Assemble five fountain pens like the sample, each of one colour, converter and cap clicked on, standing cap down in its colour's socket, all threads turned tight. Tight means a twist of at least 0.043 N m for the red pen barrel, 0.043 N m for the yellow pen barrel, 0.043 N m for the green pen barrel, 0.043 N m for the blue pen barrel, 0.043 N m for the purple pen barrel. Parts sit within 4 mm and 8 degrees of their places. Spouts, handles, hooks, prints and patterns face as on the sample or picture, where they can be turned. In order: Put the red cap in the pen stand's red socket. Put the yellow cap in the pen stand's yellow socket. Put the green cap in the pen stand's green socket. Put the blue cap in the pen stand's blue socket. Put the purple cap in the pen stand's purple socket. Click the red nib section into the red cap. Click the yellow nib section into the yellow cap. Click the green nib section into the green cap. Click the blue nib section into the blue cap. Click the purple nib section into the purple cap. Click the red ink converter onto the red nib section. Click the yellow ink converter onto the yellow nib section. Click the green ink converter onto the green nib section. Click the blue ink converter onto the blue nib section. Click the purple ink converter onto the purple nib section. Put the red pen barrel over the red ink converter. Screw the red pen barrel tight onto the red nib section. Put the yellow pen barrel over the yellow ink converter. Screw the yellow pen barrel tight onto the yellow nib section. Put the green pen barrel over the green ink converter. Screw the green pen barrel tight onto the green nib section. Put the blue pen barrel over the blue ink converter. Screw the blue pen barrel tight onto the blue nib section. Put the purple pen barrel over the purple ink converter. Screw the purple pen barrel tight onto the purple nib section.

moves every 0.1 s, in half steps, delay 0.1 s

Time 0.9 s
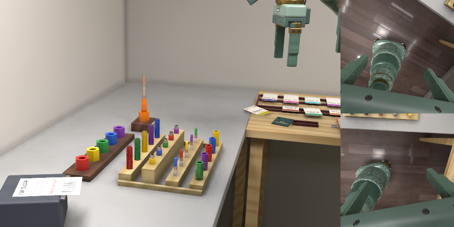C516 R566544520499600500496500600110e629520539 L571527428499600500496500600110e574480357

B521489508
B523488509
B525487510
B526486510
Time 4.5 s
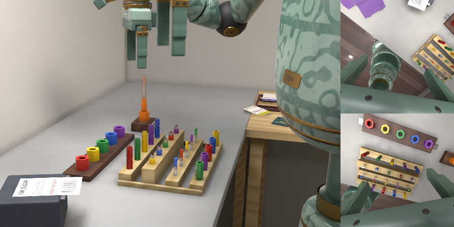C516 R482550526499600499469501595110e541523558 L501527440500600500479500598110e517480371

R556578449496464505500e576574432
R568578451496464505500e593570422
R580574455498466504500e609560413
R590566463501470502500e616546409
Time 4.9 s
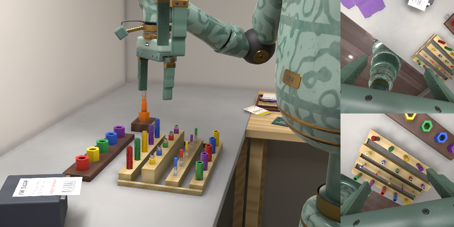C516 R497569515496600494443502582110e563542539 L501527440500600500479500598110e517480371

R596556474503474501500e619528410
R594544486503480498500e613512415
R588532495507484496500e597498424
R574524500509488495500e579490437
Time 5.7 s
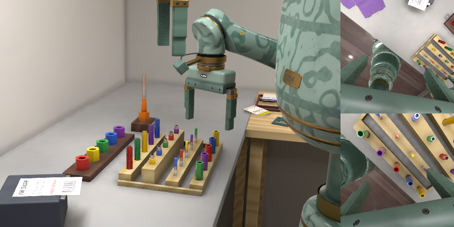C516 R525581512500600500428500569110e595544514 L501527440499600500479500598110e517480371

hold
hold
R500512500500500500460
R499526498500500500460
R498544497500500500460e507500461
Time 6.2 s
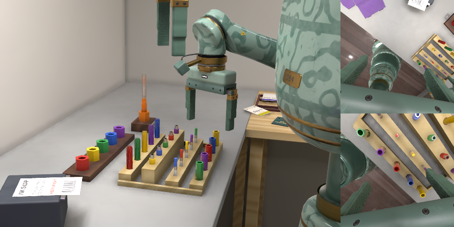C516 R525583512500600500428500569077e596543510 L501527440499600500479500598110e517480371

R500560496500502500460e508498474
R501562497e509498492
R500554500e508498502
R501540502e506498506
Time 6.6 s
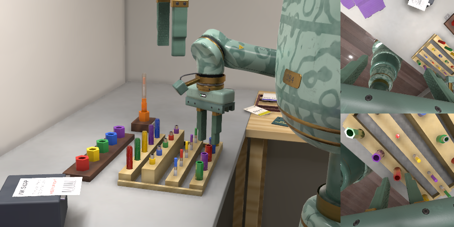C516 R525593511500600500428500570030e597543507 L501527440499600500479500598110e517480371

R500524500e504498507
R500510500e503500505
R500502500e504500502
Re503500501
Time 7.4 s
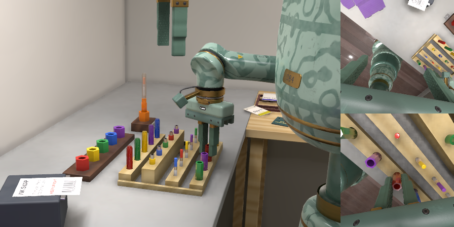C516 R525599511500600500428500570014e597543509 L501527440499600500479500598110e517480371

hold
R502498499
R500486500500500500495
R500470500
R498446501
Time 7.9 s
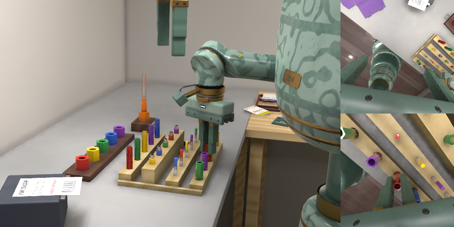C516 R525596511500600500428500570014e597543510 L501527440499600500479500598110e517480371

R490428499e486502552
R460428496e447512571
R427438490e403518576
R403456485e378516560
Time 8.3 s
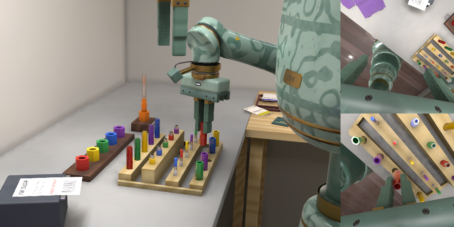C516 R517582510500600500428500570014e586545523 L502527440499600500479500598110e517480371

R393472484498500501500e374510534
R390484483e381506510
R390490483
R390498483
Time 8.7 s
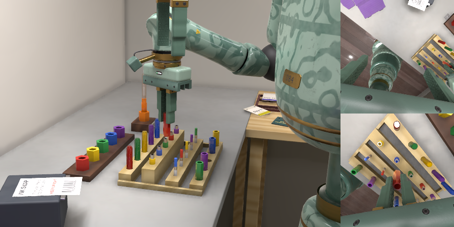C516 R494578506500600500428500570014e560546526 L501527440499600500479500598110e517480371

R389502481
R389508481e407486448
R391512480e411480443
R398516484e420476438
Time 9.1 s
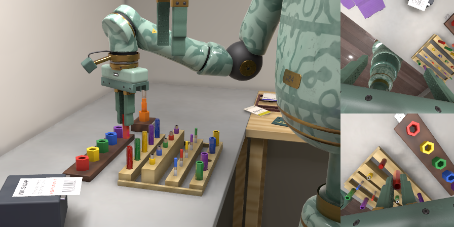C516 R470580502501600500428501570014e539543516 L501527440499600500479500598110e517480371

R408520485e428472440
R424524485e442472448
R444526487
R465524492
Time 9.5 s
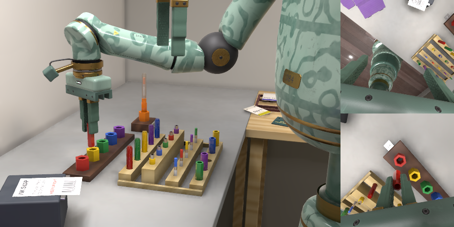C516 R455584500500600499428501570014e528538507 L501527440499600500479500598110e517480371

R484520496
R494512497
hold
hold
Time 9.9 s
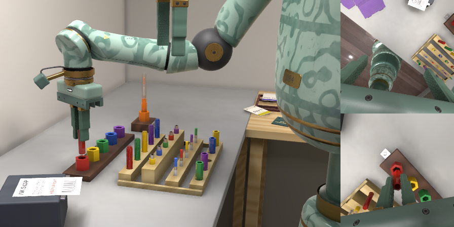C516 R451587499499600500428500570014e524536503 L501527440499600500479500598110e517480371

hold
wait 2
R502508499502500499500
R502514499
R502514499502500499500
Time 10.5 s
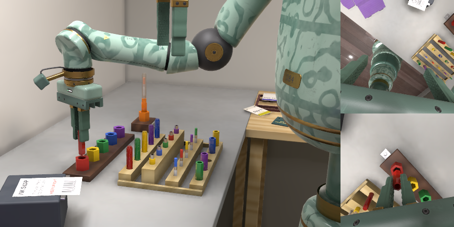C516 R451588499500600500428500570014e524536502 L501527440499600500479500598110e517480371

R502514499
R500516500
R500520500
R500522500
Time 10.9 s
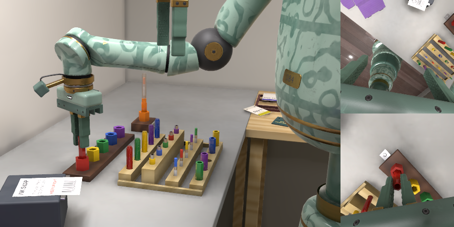C516 R451591499500600501428500570014e524536501 L501527440499600500479500598110e517480371

R502520499
R502516499
R503512501
R501506502
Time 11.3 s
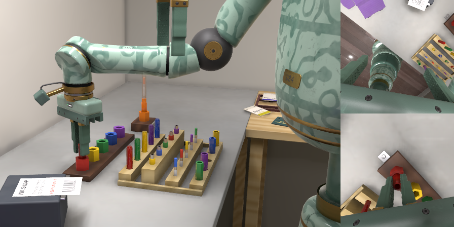C516 R451596499500600501428499570014e524535500 L501527440499600500479500598110e517480371

hold
hold
hold
R500504500500498500516
hold
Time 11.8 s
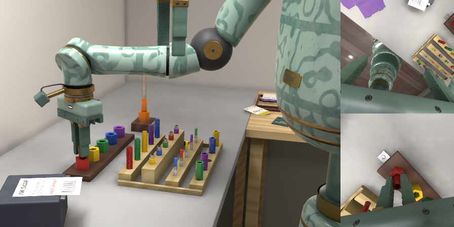C516 R451596499500600501428500570014e524535500 L501527440499600500479500598110e517480371

R503502501500500500500
hold
R500492500
R500480500
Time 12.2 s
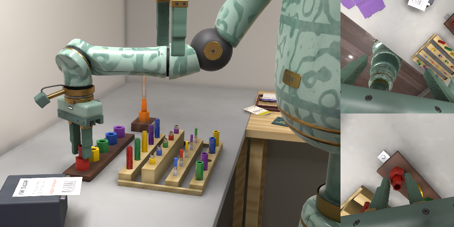C516 R451597499500600501428500570030e524535500 L501527440500600500479500598110e517480371

R501460502e502502515
R504440502e503504524
R525440511
R561460529
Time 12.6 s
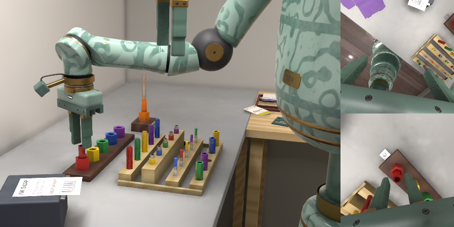C516 R452589499500600501428499569030e525536503 L501527440500600500479500598110e517480371

R590480542
R599492546e586534563
R600498548e588526562
R599502546499500498500e591520553
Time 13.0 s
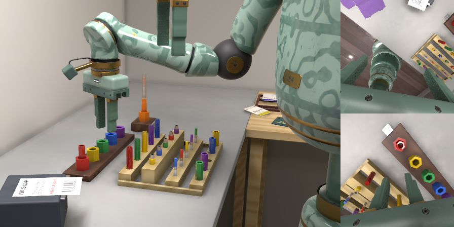C516 R468583507499600501428499569030e539543514 L501527440500600500479500598110e517480371

R599504546e594514545
R600506548e597508538
R599508551e598504528
R598508549e599500518
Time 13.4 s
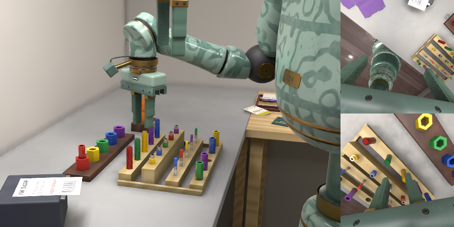C516 R491584518499600500428499569030e564547525 L501527440500600500479500598110e517480371

R599510546e600494508
R599510546e601488499
R600512548e600484488
R597514547500500500500
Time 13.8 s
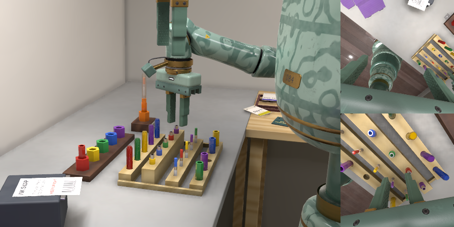C516 R511586528499600500428499569030e586545524 L501527440500600500479500598110e517480371

R591518544e578486447
R583522539e555492424
R563534528e531496431
R530546512e508500458
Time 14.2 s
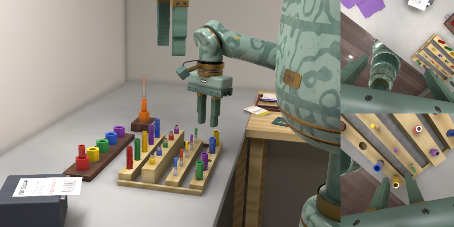C516 R528590537499600500428499569030e597543515 L501527440500600500479500598110e517480371

R506546503e498500485
R498534501e497500499
R500520500500500500500e499500503
hold
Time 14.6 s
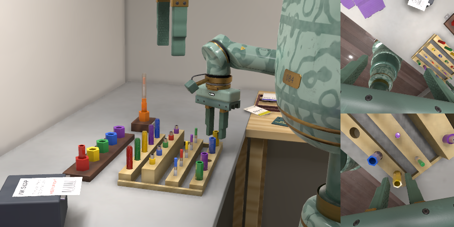C516 R532598539499600500428499569030e599542510 L501527440499600500479500598110e517480371

hold
hold
R500500500500500500480
hold
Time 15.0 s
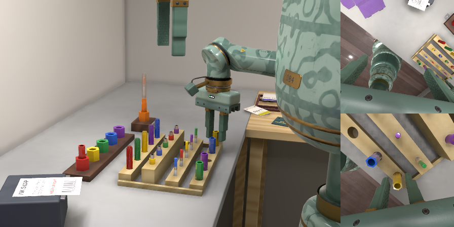C516 R532599539499600500428500569030e599543510 L501527440499600500479500598110e517480371

hold
hold
R500492500
R500480500500500500495
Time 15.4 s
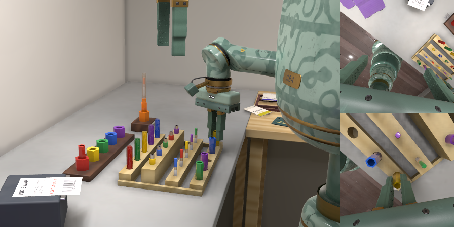C516 R532599539499600500428500569014e599543510 L501527440499600500479500598110e517480371

R500462500e498500501
R499442498e500498512
R477434493
R444440484
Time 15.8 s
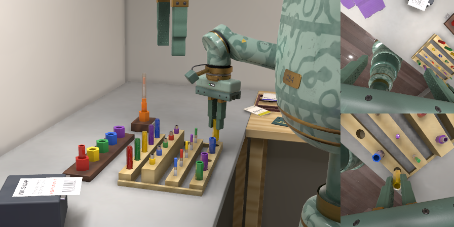C516 R531590538499600500428499569014e599542511 L501527440499600500479500598110e517480371

R419454476
R405466472e416514566
R401476470e404510554
R400482468e400508535
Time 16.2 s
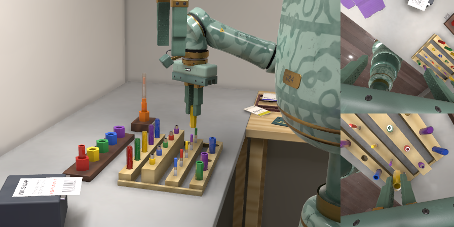C516 R511580532500600500428500569014e581545527 L501527440499600500479500598110e517480371

R400486468
R399490466
R397494467
R397496467e401494477
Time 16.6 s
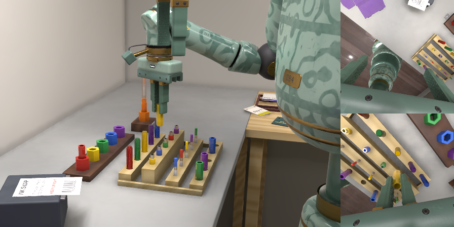C516 R490578525500600500428500569014e559546528 L501527440499600500479500598110e517480371

R399500466e404490466
R400506468e409488451
R405514468e414484441
R411518471e422480439
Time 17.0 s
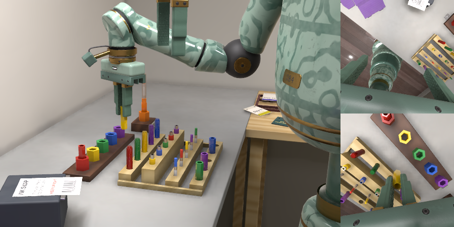C516 R469579518500600500428500569014e539542519 L501527440499600500479500598110e517480371

R428524475e437478444
R447530480e455482455
R466532485
R483528491
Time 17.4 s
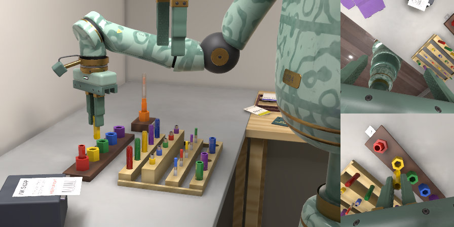C516 R456585514500600500428500569014e528538510 L501527440499600500479500598110e517480371

R494518494
hold
hold
hold
R500506500
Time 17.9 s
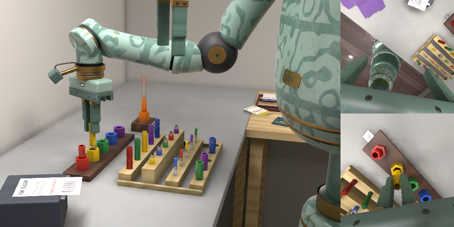C516 R455587514499600500428500569014e528538508 L501527440499600500479500598110e517480371

R500512500
R502514499
R502514499
R502518499
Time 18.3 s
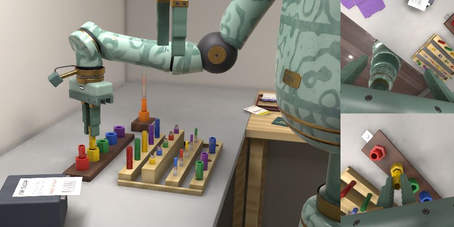C516 R455590514499600500428500569014e528538507 L501527440500600500479500598110e517480371

R500520500
R500520500
R501520502
R503516501
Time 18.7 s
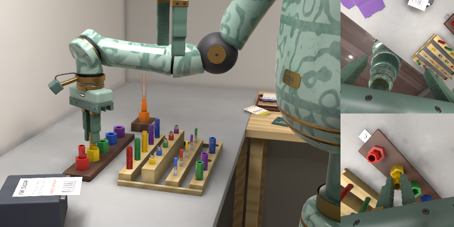C516 R455594514499600500428500569014e528538506 L501527440499600500479500598110e517480371

R502512499
R500506500
R500502500
hold
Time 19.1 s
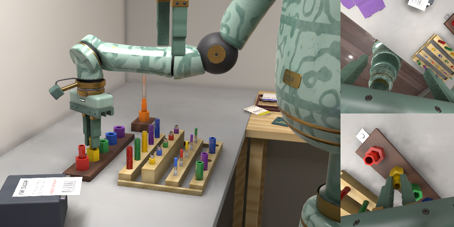C516 R455596514499600500428500569014e528538505 L501527440499600500479500598110e517480371

hold
R502502499500500500516
hold
hold
hold
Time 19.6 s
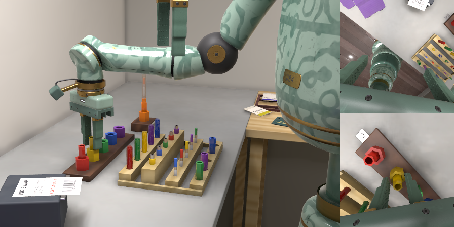C516 R455597513499600500428500569030e528538505 L501527440500600500479500598110e517480371

R501492502
R501480502
R503460501e502502515
R503436498e503502524
R527436487e522512522
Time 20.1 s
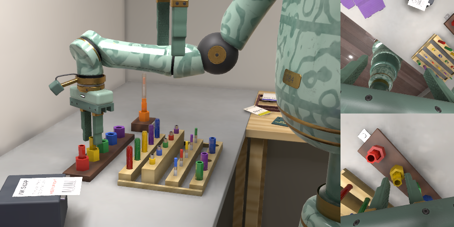C516 R455592514499600500428500569030e528538506 L501527440500600500479500598110e517480371

R565460469e556528516
R593484457
R602496452
R601502450
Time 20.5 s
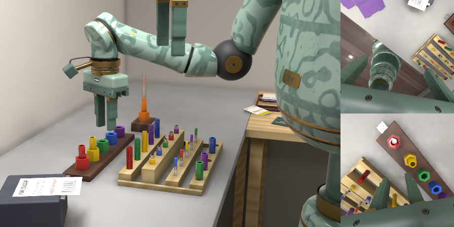C516 R470583507498600500428499569030e544545510 L501527440500600500479500598110e517480371

R601506450e589522497
R601510450e590516496
R603512451
R602514452
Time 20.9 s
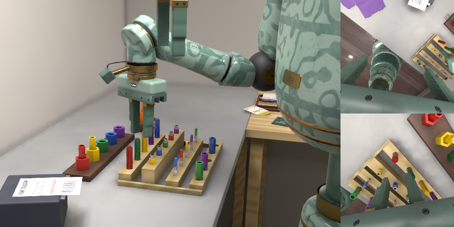C516 R491585497498600500428499569030e564549508 L501527440500600500479500598110e517480371

R601516450e598496473
R595520453e590492491
R587526458e580488506
R563536470e559488509
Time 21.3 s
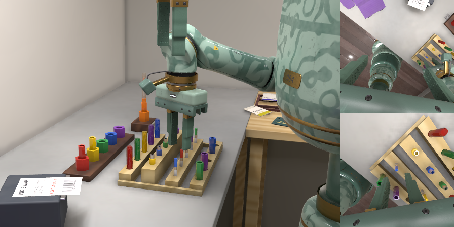C516 R510588488499600500428499569030e579548504 L501527440500600500479500598110e517480371

R531548486e532492507
R510548497e511496503
R500536500e500500504
R500520500e499500505
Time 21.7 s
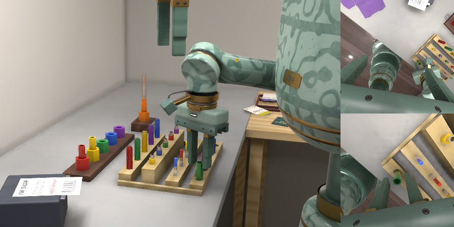C516 R518598484499600500428500569030e588546506 L501527440499600500479500598110e517480371

hold
hold
hold
R500500500500500500480
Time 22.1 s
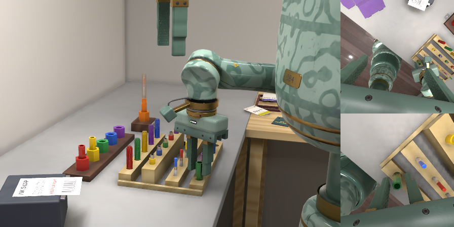C516 R518599484499600500428500569030e588546506 L501527440499600500479500598110e517480371

hold
hold
hold
R500492500
R500480500500500500495
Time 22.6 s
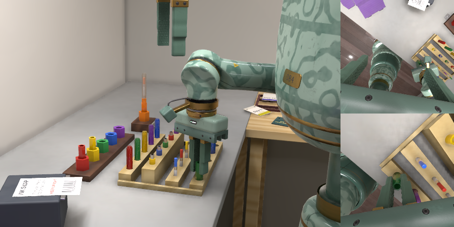C516 R518600484499600500428500569014e588546506 L501527440499600500479500598110e517480371

R499458503
R498434501e478504534
R482426513e453508553
R456432535e421508567
